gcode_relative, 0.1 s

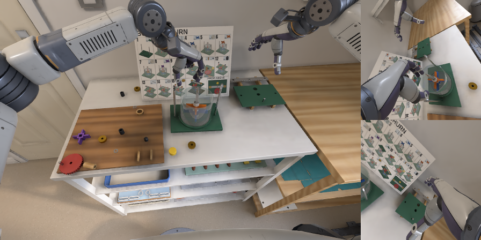R 602 -349 231, 0 0 -100, 99 12 0, 96, tips 15 -33 110, 21 126 111, 4 126 112, -12 126 109, -30 122 88. L 556 -81 210, 1 0 -100, -35 94 0, 48, tips 15 -16 124, 24 -79 125, 6 -79 125, -10 -40 66, -22 -39 60. Base. Head -6 51. Camera 126 -9 530, 63 -7 -77, -11 -99 0

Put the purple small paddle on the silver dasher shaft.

T2 G91 G1 X-3.6 Y25.8 Z-0.5 A0.1 B0.0 C1.7 S48.6
